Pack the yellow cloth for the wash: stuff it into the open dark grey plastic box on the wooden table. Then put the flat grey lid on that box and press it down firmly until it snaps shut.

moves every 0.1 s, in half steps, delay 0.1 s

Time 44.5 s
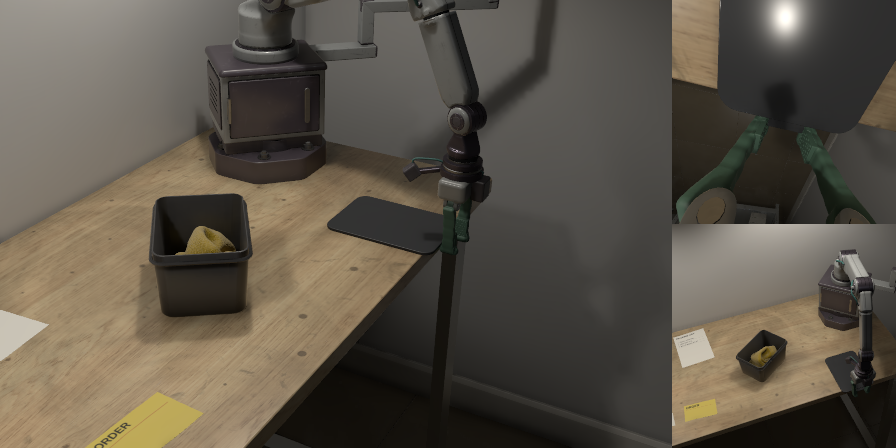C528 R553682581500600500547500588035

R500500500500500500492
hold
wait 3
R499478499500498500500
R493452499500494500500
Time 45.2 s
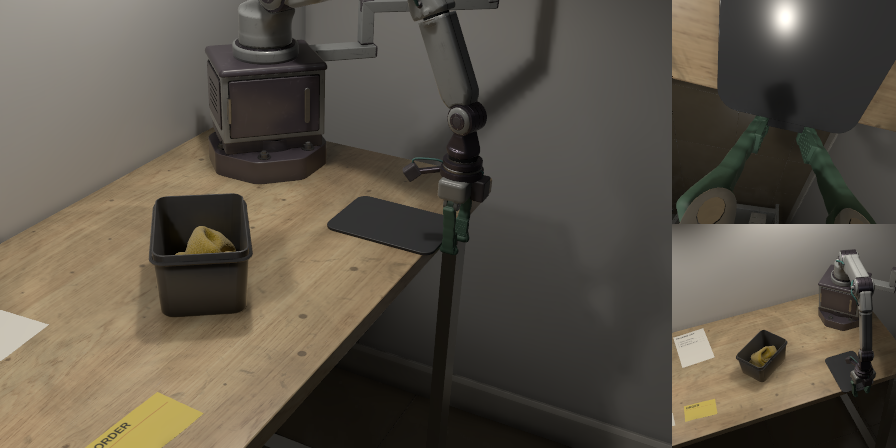C528 R553682581500600500547500588035

R475432497500484500500
R456420496500474500504
R443412495500468500500
R439412494501464501500
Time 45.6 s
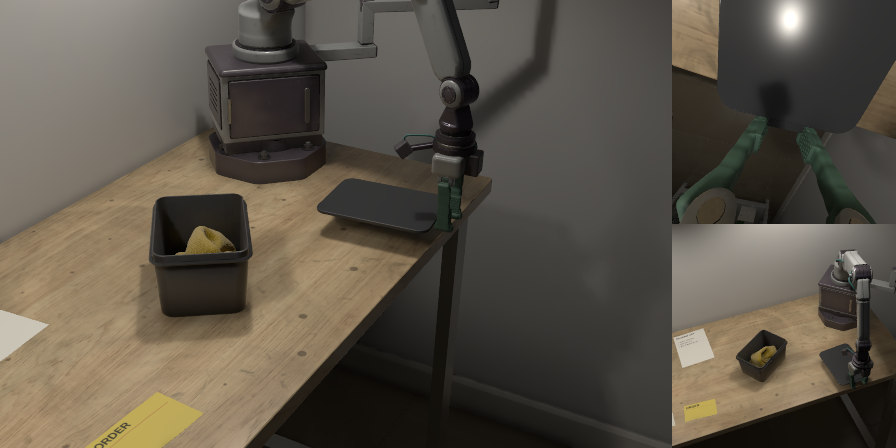C528 R548669581501600500537500593035

R432418492501458501500
R424428492501454501500
R415444493501448501500
R408460491500444503500
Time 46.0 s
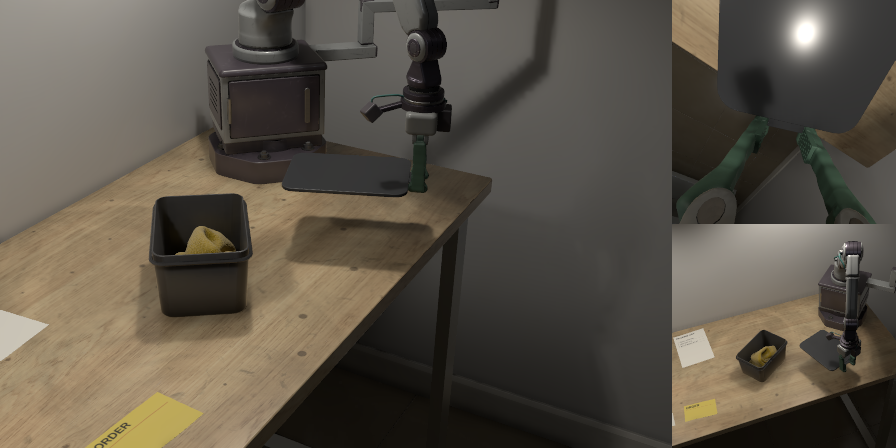C528 R533651579501600500507500600035

R407478490499444501500
R407492490500444500500
R407500490501444501500
R407502490499444501500
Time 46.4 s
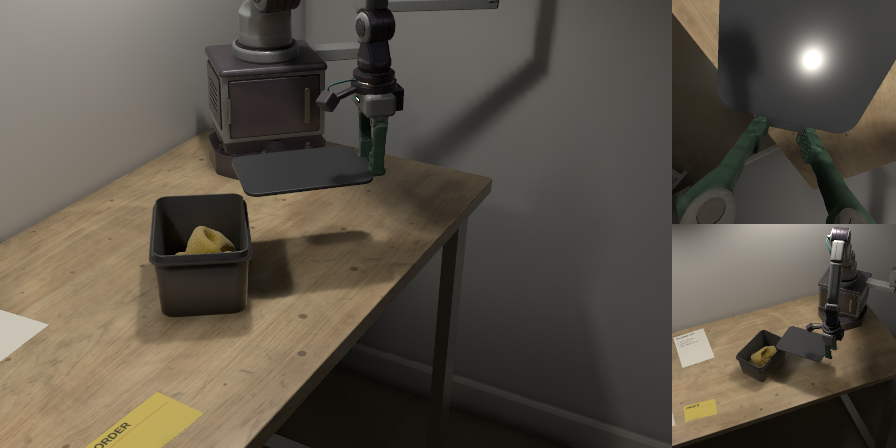C528 R514645577501600500467500594035

R407502490499442501500
R407502490499442501500
R407502490500442503500
R408504491501442501500
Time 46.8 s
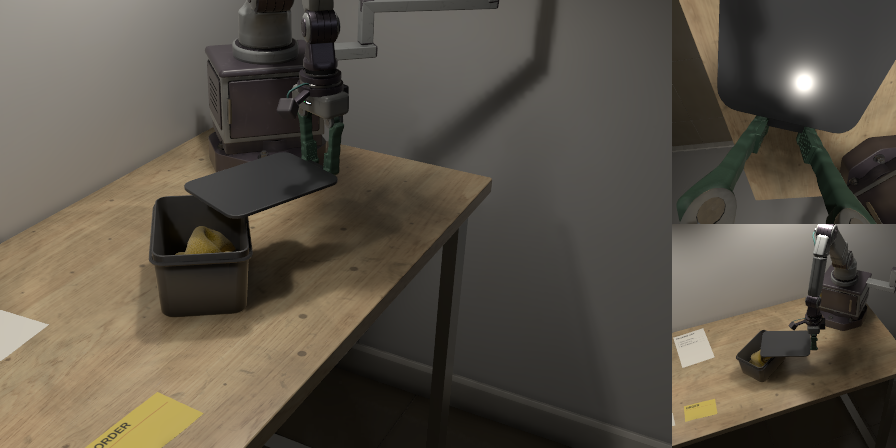C528 R493646575501600500431501572035

R408504491500444500500
R407502490499444501500
R407502490499442501500
R407502490499442501500
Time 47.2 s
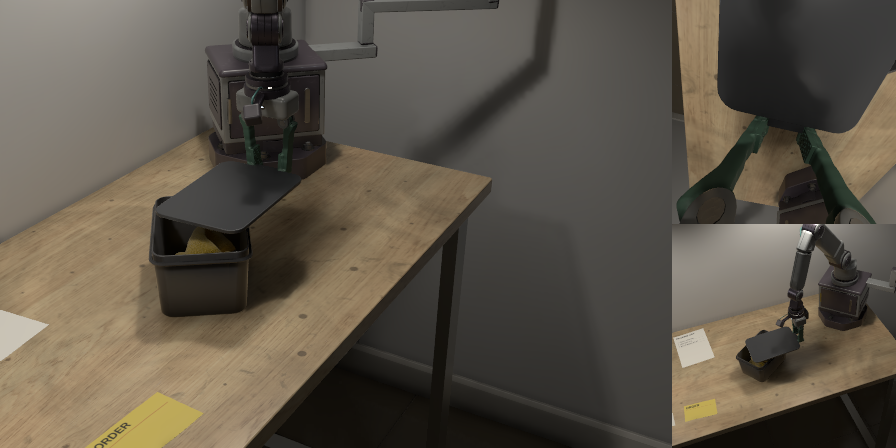C528 R473646573501600500408501538035

R411502491499446501500
R418502490500450503500
R438502492500460503500
R458500495499474501500
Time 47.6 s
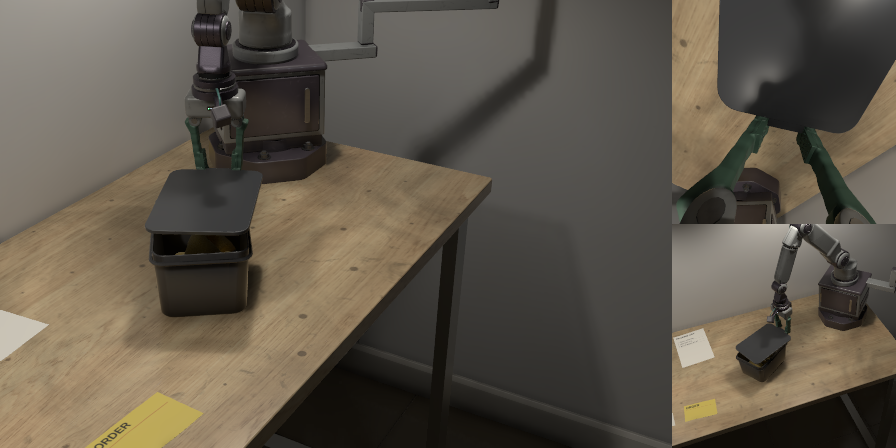C528 R454647572500600500400500499035

R477500497500486500500
R490500499500492500500
hold
hold
